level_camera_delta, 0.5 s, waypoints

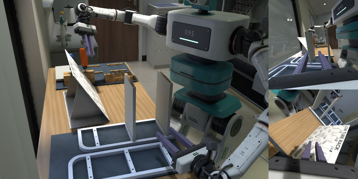R -239 417 1328, 22 83 -52, -59 -31 -74, 18. L 114 529 744, -50 -4 87, 87 0 50, 45. Base. Camera 675, 0 43 90, 100 0 0

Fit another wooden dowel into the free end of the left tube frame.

R608612609532543490500 L500500500
